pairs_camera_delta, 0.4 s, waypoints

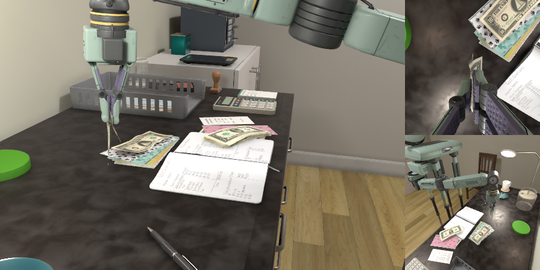R -166 -41 750, -8 94 34, 95 -4 32, 2. Camera 336, 3 -94 -33

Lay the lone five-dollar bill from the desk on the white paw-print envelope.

position x=+12 y=-39 z=+59 rotation rx=+2.6 ry=-25.9 rz=-9.2 grip=+3
